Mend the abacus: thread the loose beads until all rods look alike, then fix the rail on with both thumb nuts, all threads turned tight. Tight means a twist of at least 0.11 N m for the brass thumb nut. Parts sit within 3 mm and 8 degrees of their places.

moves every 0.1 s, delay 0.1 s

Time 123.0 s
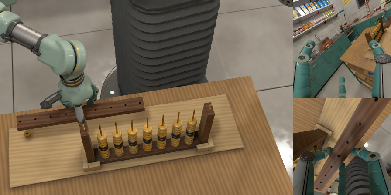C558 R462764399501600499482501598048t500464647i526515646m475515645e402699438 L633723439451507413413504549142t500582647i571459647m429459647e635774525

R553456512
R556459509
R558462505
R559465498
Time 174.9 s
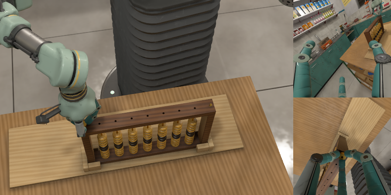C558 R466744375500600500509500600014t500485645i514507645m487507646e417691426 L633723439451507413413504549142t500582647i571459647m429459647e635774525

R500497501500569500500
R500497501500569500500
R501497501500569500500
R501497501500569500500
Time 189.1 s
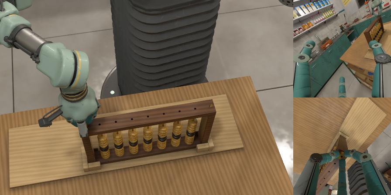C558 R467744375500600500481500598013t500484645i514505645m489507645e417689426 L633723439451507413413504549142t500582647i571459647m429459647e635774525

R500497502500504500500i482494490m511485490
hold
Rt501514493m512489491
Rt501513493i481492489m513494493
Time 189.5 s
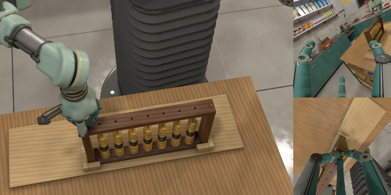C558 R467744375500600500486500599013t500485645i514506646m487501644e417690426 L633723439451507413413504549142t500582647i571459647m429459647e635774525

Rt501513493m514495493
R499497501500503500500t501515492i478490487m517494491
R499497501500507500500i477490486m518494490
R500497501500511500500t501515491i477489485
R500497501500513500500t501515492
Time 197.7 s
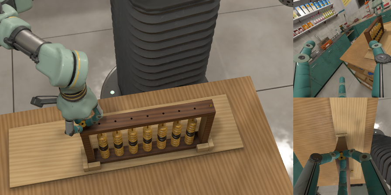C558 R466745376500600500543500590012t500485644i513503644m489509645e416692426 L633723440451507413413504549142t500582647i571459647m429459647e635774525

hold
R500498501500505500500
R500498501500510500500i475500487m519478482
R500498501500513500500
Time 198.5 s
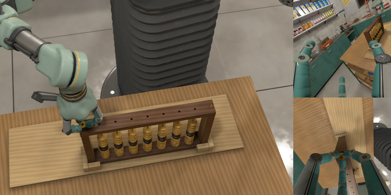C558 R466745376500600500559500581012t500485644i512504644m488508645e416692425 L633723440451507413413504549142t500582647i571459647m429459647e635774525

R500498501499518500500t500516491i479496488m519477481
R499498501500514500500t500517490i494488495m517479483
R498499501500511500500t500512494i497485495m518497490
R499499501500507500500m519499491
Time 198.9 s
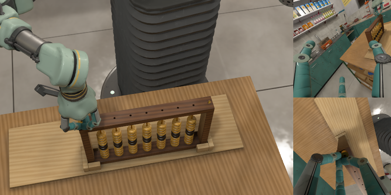C558 R466744376500600500573500568003t500489642i495507637m492495640e416693425 L633723440451507413413504549142t500582647i571459647m429459647e635774525

Rt500494505i517500510m495512507
Rt500496502i513498507m499509504
Rt500504499i506494503m506504500
Rt500500501i515501506m497505502
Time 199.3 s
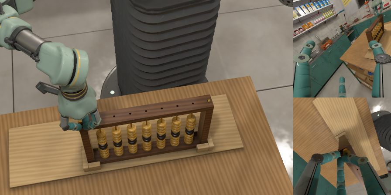C558 R467744375500600500577500564005t500486645i500507641m489501645e416693425 L633723440451507413413504549142t500582647i571459647m429459647e635774525

Ri517501507m498505502
Ri519501508
Ri521501509m500504501
R498499501500500500500i522504509
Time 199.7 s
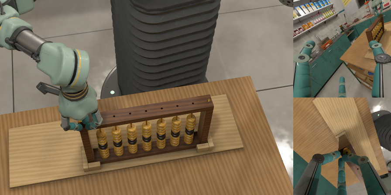C558 R467743375500600499577500564007t500486646i502507642m487506647e417693425 L634723440451507413413503549142t500582647i571459647m429459647e635774525

Ri523504509
Ri525503508
Ri525503508
Ri526502507
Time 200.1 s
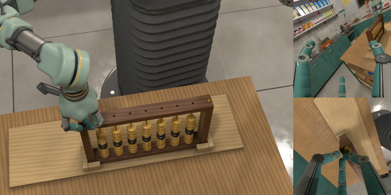C558 R467743374501600499577500564010t500486646i508508645m488507647e417693425 L633723439451507413413503549142t500582647i571459647m429459647e635774525

Ri525501506
Ri522501505
hold
hold
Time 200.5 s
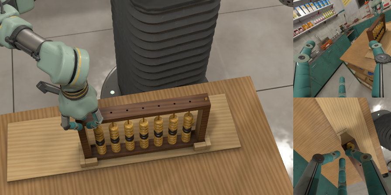C558 R467742375501600499577500564015t500486646i517508648m488507647e417693425 L633723440451507413413504549142t500582647i571459647m429459647e635774525

Ri515500503
Ri514500503
Ri512500503
Ri511500503
R496503501i510499503
R497503498i510499503
R497503495i509499503
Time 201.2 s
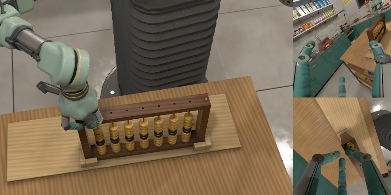C558 R467742375500600500577500564015t500486646i517508648m488507647e417692425 L633723440451507413413504549142t500582647i571459647m429459647e635774525

R497502493i508498502
R496500492i506498501
R497497493i503497500
R497492496i501496499
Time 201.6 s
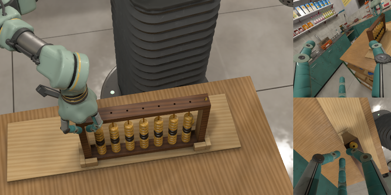C558 R467743372500600500577500564017t500486646i521508650m488507647e419692424 L633723439451507413413504549142t500582647i571459647m429459647e635774525

R499487499i499497499
R499486501i497498498
R500488501i496498498
R500492501i494502498
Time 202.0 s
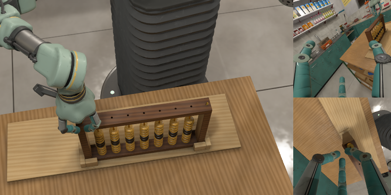C558 R466739371500600500577500564015t500486646i519505648m488507647e419691424 L633723440451507413413504549142t500582647i571459647m429459647e635774525

R500494501i494503499
hold
hold
hold
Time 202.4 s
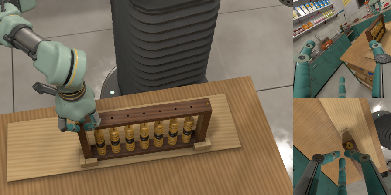C558 R466738371500600500577500564012t500486646i513507647m488507647e420690424 L633723440451507413413504549142t500582647i571459647m429459647e635774525

R501497508t500498500i501501500m498501500
R504496515t500490500i508505500m491505500
R512495528499499500500t500489500i509505500m490505500
R522496539499498500500
R535500546500497500500i504502500
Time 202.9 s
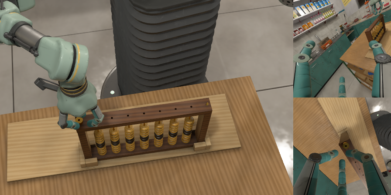C558 R468737375500600499577500564026t500478647i518511647m482511647e418689425 L633723440451507413413504549142t500582647i571459647m429459647e635774525

R544506548500497500500
R552512544500496500500
R555517540
R557521535500497499500
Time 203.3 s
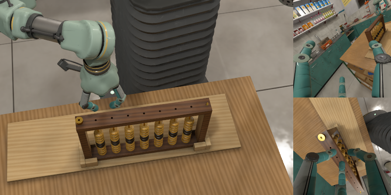C558 R481739390500600498574501567034t500475647i522513647m478512647e420691423 L633723440451507413413504549142t500582647i571459647m429459647e635774525

R558524532500497499500
R558526528500496499500
R558529526
R557532522500497499500
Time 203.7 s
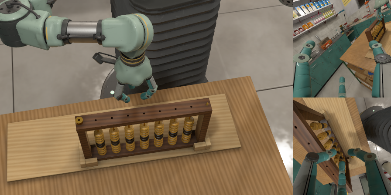C558 R501747400500600498572501570034t500475647i522513647m478512647e432695415 L633723440451507413413504549142t500582647i571459647m429459647e635774525

R556535520499497499500
R554539517499496499500
R552542515
R549547511499497500500
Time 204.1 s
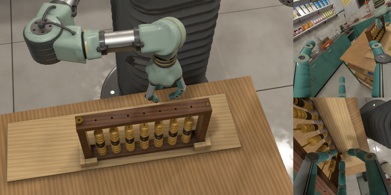C558 R520758407500600497569502572034t500475647i522513647m478512647e450703409 L633723440451507413413504549142t500582647i571459647m429459647e635774525

R545550508499497500500
R537552504499497500500
R529550501499497499500
R518542498
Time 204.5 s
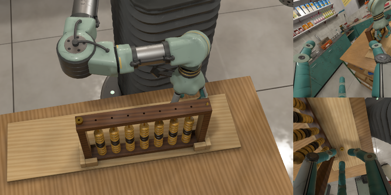C558 R536775409500600497566502575034t500475647i522513647m478512647e466714406 L634723440451507413413503549142t500582647i571459647m429459647e635774525

R510531497500498499500
R504519497
R501511499
R499506499
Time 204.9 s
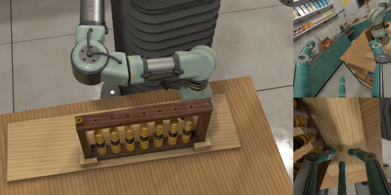C558 R541788408500600497565502576034t500475647i522513647m478512647e471722407 L633723440451507413413504549142t500582647i571459647m429459647e635774525

hold
hold
hold
R499499501
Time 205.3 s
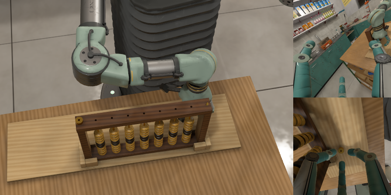C558 R541789408501600497565502576034t500475647i522513647m478512647e471723407 L633723440451507413413504549142t500582647i571459647m429459647e635774525

hold
hold
hold
hold
R498500500
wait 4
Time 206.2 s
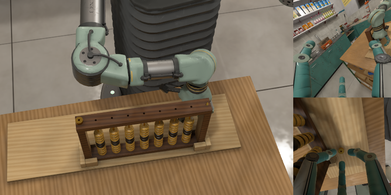C558 R541789408501600497565502576034t500475647i522513647m478512647e471723407 L633723440451507413413504549142t500582647i571459647m429459647e635774525

R498504501
R498510501
R498516501499500500500
R499517500
R499514501
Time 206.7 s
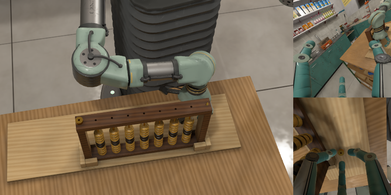C558 R541792408500600497565502576034t500475647i522513647m478512647e471725408 L633723440451507413413504549142t500582647i571459647m429459647e635774525

R499510501
R499506501
Rt500504500i496498500m504498500
R499502500t500509500i493496500m508496500
